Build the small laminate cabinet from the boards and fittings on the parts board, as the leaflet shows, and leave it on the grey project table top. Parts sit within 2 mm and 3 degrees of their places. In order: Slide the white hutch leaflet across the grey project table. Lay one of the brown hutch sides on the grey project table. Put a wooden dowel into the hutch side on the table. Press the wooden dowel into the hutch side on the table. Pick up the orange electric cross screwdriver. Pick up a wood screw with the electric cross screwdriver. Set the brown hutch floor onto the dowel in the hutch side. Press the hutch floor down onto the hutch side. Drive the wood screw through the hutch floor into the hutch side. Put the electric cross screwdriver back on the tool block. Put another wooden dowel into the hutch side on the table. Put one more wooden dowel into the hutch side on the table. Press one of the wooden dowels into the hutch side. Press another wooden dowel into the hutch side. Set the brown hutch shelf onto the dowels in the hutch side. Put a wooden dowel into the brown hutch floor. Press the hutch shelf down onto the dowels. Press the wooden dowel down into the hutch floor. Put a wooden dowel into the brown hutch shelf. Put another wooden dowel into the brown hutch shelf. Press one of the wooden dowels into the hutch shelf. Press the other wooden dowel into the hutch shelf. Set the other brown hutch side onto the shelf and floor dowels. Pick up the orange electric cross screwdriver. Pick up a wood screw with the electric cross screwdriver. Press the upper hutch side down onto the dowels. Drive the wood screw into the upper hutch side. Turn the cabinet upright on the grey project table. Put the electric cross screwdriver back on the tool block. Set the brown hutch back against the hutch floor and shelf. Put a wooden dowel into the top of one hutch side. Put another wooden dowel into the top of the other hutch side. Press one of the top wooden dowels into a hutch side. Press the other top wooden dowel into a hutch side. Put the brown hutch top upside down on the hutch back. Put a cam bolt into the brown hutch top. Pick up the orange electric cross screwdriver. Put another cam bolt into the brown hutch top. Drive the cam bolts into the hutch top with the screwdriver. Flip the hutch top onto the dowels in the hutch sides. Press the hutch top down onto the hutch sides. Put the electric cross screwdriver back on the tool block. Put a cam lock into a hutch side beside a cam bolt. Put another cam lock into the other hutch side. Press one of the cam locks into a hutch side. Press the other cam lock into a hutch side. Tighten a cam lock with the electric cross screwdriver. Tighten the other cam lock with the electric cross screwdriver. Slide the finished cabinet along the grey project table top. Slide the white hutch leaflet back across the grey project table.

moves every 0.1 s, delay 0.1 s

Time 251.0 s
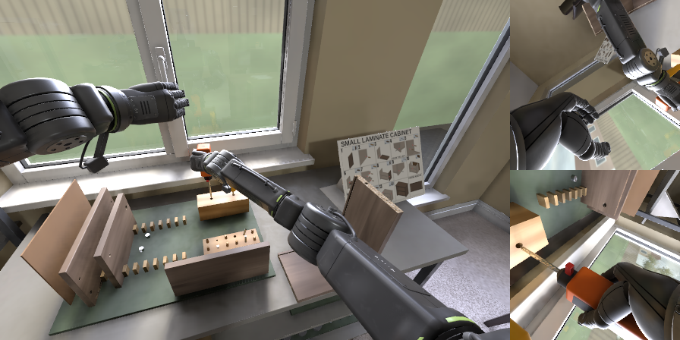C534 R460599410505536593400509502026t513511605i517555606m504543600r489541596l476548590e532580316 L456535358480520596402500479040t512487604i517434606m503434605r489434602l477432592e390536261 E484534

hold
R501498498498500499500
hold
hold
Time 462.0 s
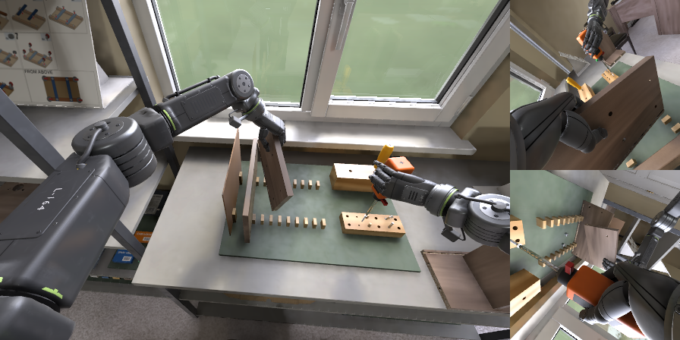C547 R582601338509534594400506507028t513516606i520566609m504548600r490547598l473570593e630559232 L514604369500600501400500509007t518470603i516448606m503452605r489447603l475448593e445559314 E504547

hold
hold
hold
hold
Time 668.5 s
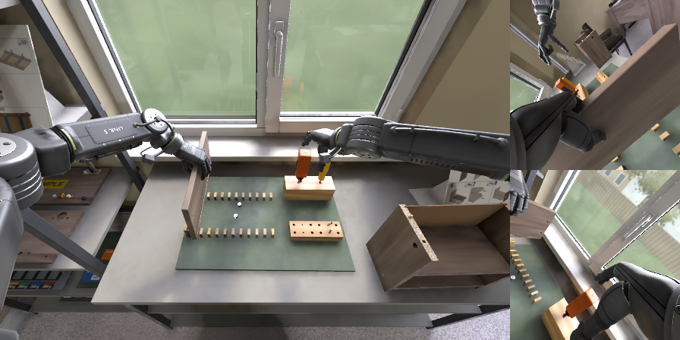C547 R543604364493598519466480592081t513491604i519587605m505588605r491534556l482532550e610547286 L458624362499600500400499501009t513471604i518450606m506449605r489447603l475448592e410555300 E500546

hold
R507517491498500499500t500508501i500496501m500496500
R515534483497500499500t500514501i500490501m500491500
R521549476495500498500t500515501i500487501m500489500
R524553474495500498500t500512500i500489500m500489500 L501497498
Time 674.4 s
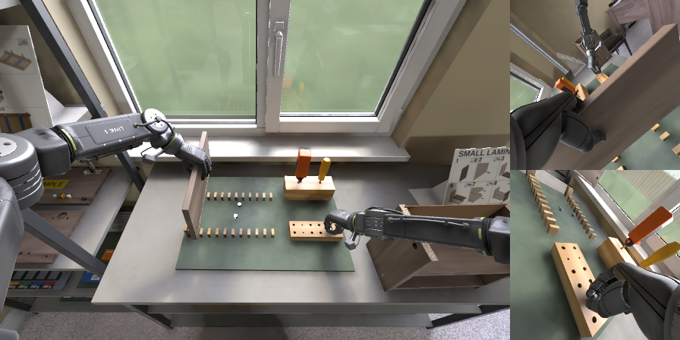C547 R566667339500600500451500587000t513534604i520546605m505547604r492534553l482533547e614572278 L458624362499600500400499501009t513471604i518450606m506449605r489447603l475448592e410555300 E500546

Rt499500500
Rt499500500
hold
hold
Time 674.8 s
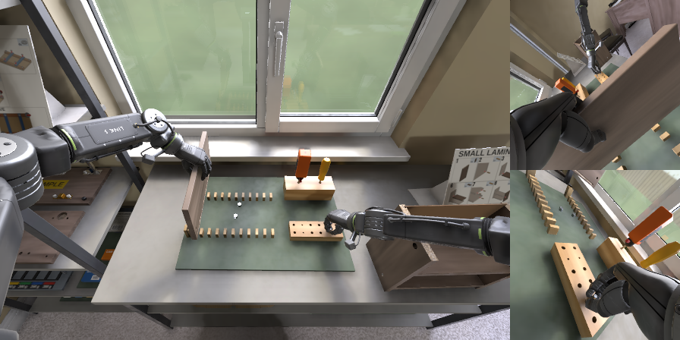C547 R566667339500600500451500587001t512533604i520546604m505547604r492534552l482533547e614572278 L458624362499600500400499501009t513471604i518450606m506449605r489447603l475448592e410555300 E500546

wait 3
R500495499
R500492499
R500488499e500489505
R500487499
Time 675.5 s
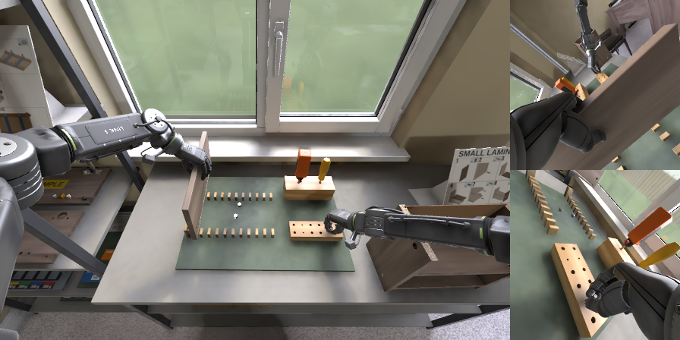C547 R566666339500600500451500587001t512533604i520546604m505547604r492534552l482533547e614571278 L458624362499600500400499501009t513471604i518450606m506449605r489447603l475448592e410555300 E500546

R500483499
R500480499
R500477499
R500477499
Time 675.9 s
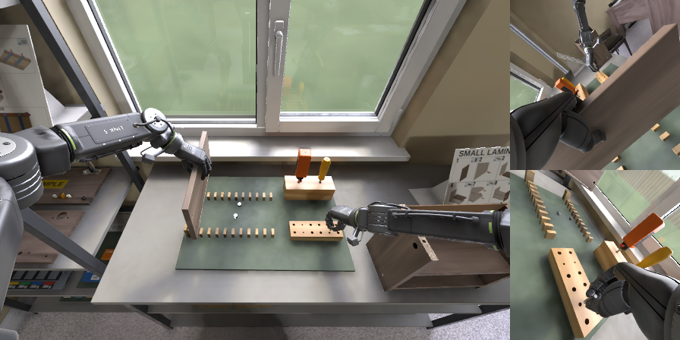C547 R566661339500600500451500587001t512533604i520546604m505547604r492534552l482533547e615566278 L458623362499600500400499501009t513471604i518450606m506449605r489447603l475448592e410554300 E500546

R499480499
R499485499
R500490499
hold
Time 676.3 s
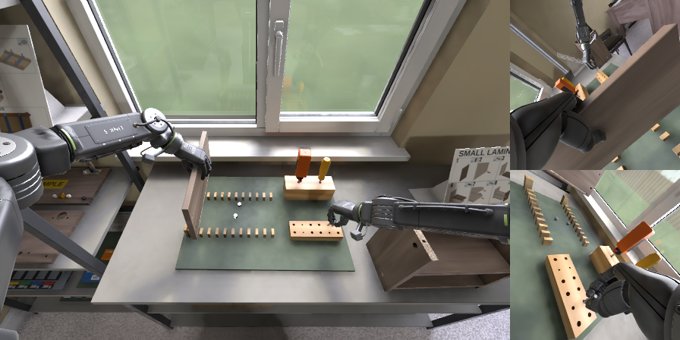C547 R566654339500600500451500587001t512533604i520546604m505547604r492534552l482533547e617562277 L458623362499600500400499501009t513471604i518450606m506449605r489447603l475448592e410554300 E500546

hold
hold
hold
R500479489500502500500e509495487 L502477493
R501458481500503500500e519490471 L505457487
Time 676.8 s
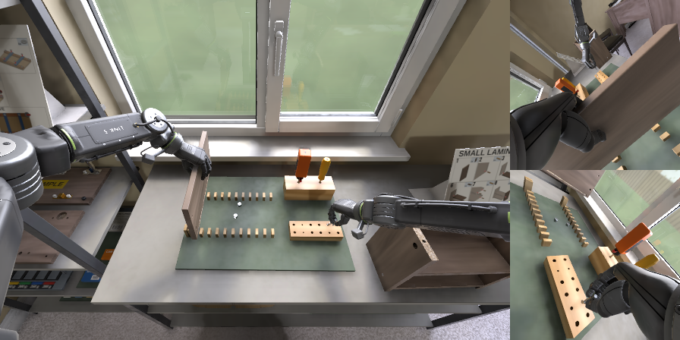C547 R567653339500600500451500587001t512533604i520546604m505547604r492534552l482533547e617560277 L458623362499600500400499501009t513471604i518450606m506449605r489447603l475448592e410554300 E500546

R503441475500505500500e524483461 L507440481e485463489
R503437475500505500500 L508436478e487462488
R503437484500505500500 L508435478
R502440496499505500500 L507436480
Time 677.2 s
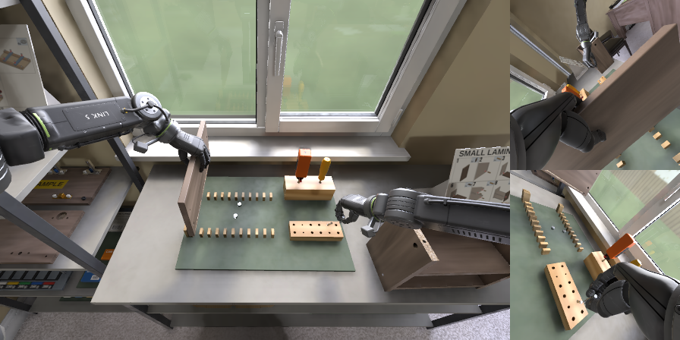C547 R567638333500600500455500589001t512533604i520546604m505547604r492534552l482533547e624556266 L460608358499600500400499501009t513471604i518450606m506449605r489447603l475448592e405544297 E500546

R502443512499505500500 L507436482
R502446524499505500500 L506439482
R502447535500504500500 L505455486
R502449541500504500500
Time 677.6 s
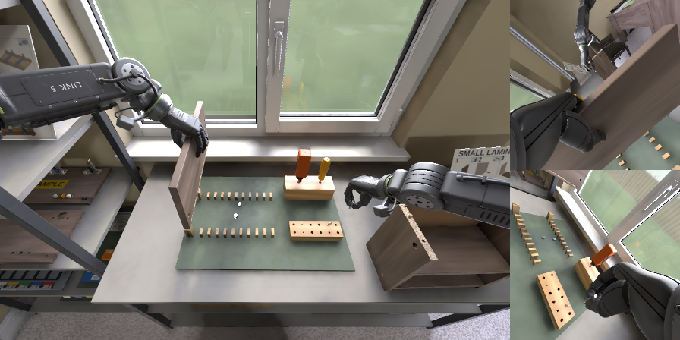C547 R568619335500600500460500592001t512533604i520546604m505547604r492534552l482533547e626551261 L463588352499600500400499501009t513471604i518450606m506449605r489447603l475448592e402534292 E500546

R502453541500504500500e487480525
R501460537e487481523
R501469528501503500500
R501478519
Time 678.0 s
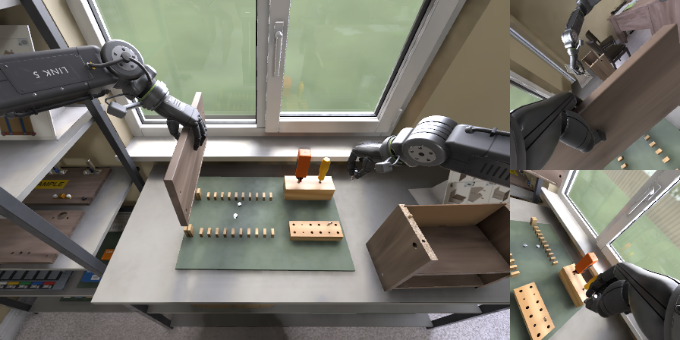C547 R569603349500600499464501593001t512533604i520546604m505547604r492534552l482533547e622545268 L463582350499600500400499501009t513471604i518450606m506449605r489447603l475448592e401531291 E500546

R500486510
R500492504
R500496501
hold
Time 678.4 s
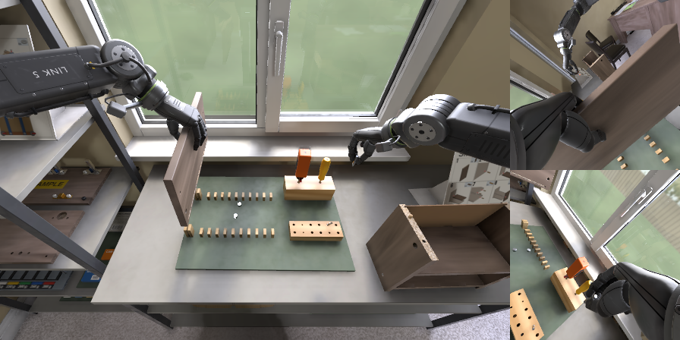C547 R569598354500600500466500594001t512533604i520546604m505547604r492534552l482533547e620542271 L463582350499600500400499501009t513471604i518450606m506449605r489447603l475448592e401531290 E500546

hold
hold
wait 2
B499497500
B498492500
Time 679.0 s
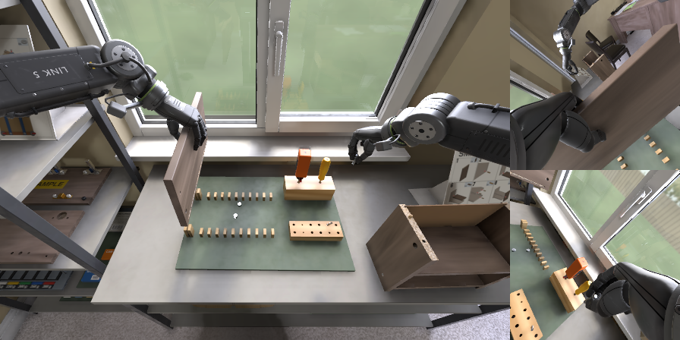C547 R569597354500600500466500594001t512533604i520546604m505547604r492534552l482533547e620542271 L463582350499600500400499501009t513471604i518450606m506449605r489447603l475448592e401531290 E500546

B496486500
B494480500
B492474500
B490468500
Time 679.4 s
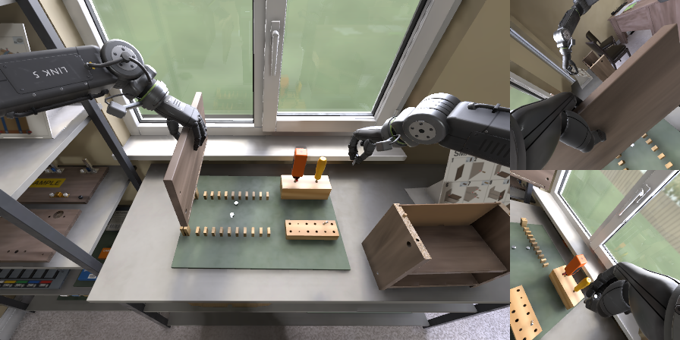C547 R570597354500600500466500594001t512533604i520546604m505547604r492534552l482533547e621542271 L464582350500600500400500501009t513471604i518450606m506449605r489447603l475448592e402531290 E500546

L502497498 B488463500
B487458500
B486454500
B484449500
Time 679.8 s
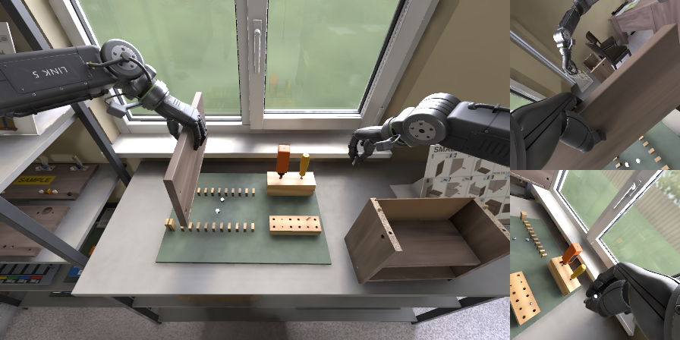C547 R569597354500600500466500594001t512533604i520546604m505547604r492534552l482533547e621542271 L463582350499600500400499501009t513471604i518450606m506449605r489447603l475448592e402531290 E500546

B483445500
B482441500
B481438500
B480435500
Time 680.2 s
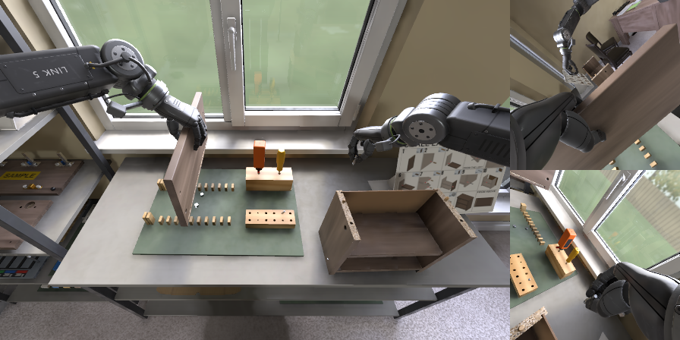C547 R569597354500600500466500594001t512533604i520546604m505547604r492534552l482533547e621542271 L463582350499600500400499501009t513471604i518450606m506449605r489447603l475448592e402531290 E500546

B480433500
B479431500
B478429501
B478428501
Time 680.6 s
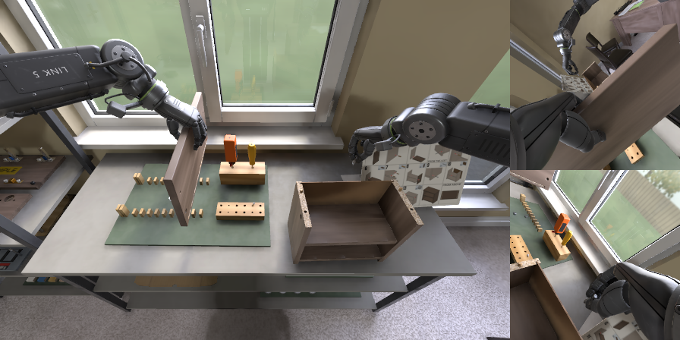C547 R569597354500600500466500594001t512533604i520546604m505547604r492534552l482533547e621542271 L463582350499600500400499501009t513471604i518450606m506449605r489447603l475448592e401531290 E500546

B478428500
B478428500
B478429500
B479430500
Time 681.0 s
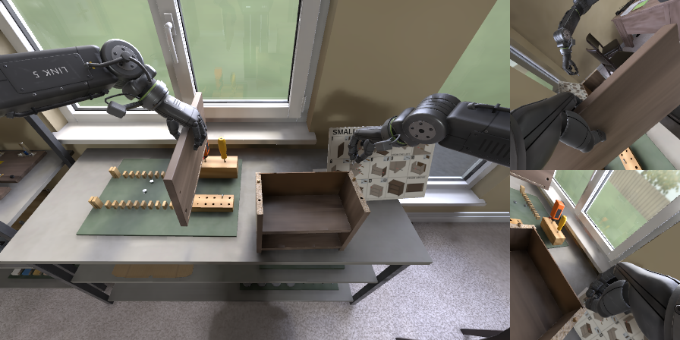C547 R569597354500600500466500594001t512533604i520546604m505547604r492534552l482533547e620542271 L463582350499600500400499501009t513471604i518450606m506449605r489447603l475448592e401531291 E500546

B479432500
B479434500
B480436500
B482439500
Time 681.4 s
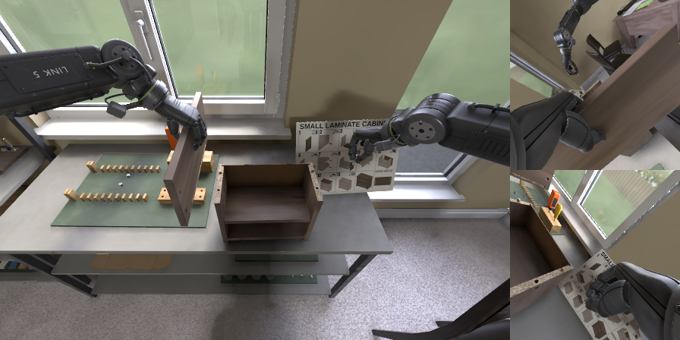C547 R569597354500600500466500594001t512533604i520546604m505547604r492534552l482533547e620542271 L463582350499600500400499501009t513471604i518450606m506449605r489447603l475448592e401531290 E500546

B483442500
B483446500
B485451500
B486456500
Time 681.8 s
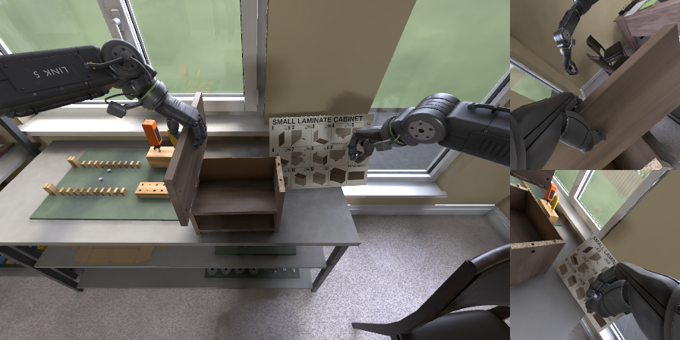C547 R569598355500600500466500594001t512533604i520546604m505547604r492534552l482533547e620542271 L463582350499600500400499501009t513471604i518450606m506449605r489447603l475448592e401531290 E500546

B488460500
B489465500
B491471500
B493477500
